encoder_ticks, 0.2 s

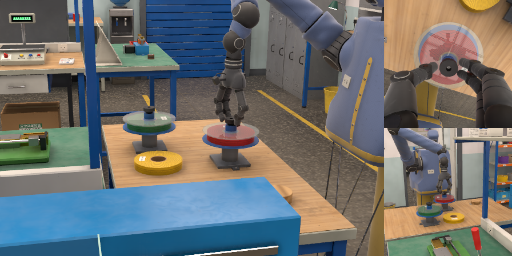R joints 135 23 -123 126 -56 26 -99, 591 -53 167, 0 0 -100, 30 -95 0, 46, tips 0 -35 177, 15 34 178, -15 34 178. Torso joints 603. Camera 1161 1610 676, -24 -92 -30, -97 25 1
3583,2306,645,3477,1412,2341,921,46,0,-35,177,15,34,178,-15,34,178,603

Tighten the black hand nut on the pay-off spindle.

3595,2302,629,3479,1433,2345,651,46,0,-35,177,15,34,178,-15,34,178,603
